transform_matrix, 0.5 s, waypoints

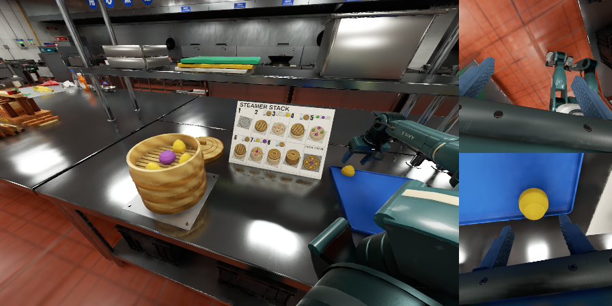R 282 -790 874, 21 -19 -96, 66 75 0, 65. L 372 403 1208, 0 0 -100, 0 -100 0, 110. Base. Head -32 34. Camera 104 -47 1283, 70 -44 -56, -53 -85 0
right matrix: -0.722 0.658 0.213 0.282 0.631 0.753 -0.186 -0.790 -0.282 0.000 -0.959 0.874; gripper: 0.065
left matrix: 1.000 0.000 0.000 0.372 0.000 -1.000 0.000 0.403 0.000 0.000 -1.000 1.208; gripper: 0.110
base: 0.000 0.000 0.000
head: -0.558 0.594

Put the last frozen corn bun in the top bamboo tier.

right matrix: -0.724 0.658 0.204 0.282 0.633 0.753 -0.181 -0.787 -0.273 -0.002 -0.962 0.821; gripper: 0.025
